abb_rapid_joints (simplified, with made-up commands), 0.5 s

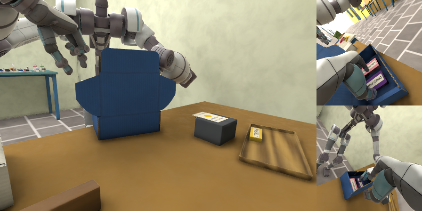R joints 87 33 -46 73 116 -107 -94, 730 -157 257, -6 34 -94, -70 66 28, 23, tips 21 28 153, 22 88 155, 9 55 93. L joints 60 38 -44 110 69 -72 -41, 633 60 72, 16 0 -99, -5 100 0, 43, tips 21 -15 153, 21 -102 155, 9 -55 92. Torso joints 467. Base. Camera 1323 -150 276, -89 40 -24, 40 92 4
T_ROB_R: MoveAbsJ [86.7,33.2,-45.5,73.4,115.7,-107.5,-93.9], v10, fine, tool0;
T_ROB_R: g_MoveTo 23.4;
T_ROB_R: Set_thumb [21.4,27.8,152.9];
T_ROB_R: Set_index [22.1,88.3,154.9];
T_ROB_R: Set_middle [9.0,54.9,93.2];
T_ROB_L: MoveAbsJ [60.2,37.8,-44.3,110.5,69.3,-72.3,-40.6], v10, fine, tool0;
T_ROB_L: g_MoveTo 43.2;
T_ROB_L: Set_thumb [21.0,-14.7,153.3];
T_ROB_L: Set_index [21.0,-101.8,154.7];
T_ROB_L: Set_middle [8.7,-54.8,92.5];
Set_torso [466.9];
Set_base [0.0,0.0,0.0];

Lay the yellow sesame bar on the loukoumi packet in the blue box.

T_ROB_R: MoveAbsJ [86.7,33.2,-45.5,73.5,115.7,-107.4,-93.9], v10, fine, tool0;
T_ROB_R: g_MoveTo 23.1;
T_ROB_R: Set_thumb [21.2,28.0,153.0];
T_ROB_R: Set_index [22.0,87.7,154.9];
T_ROB_R: Set_middle [8.9,54.9,93.3];
T_ROB_L: MoveAbsJ [58.5,46.0,-37.8,118.9,70.8,-73.2,-30.5], v200, fine, tool0;
T_ROB_L: g_MoveTo 31.7;
T_ROB_L: Set_thumb [21.5,-24.7,152.8];
T_ROB_L: Set_index [22.1,-91.2,154.2];
T_ROB_L: Set_middle [8.7,-54.3,91.5];
Set_base [0.0,-0.1,0.0];
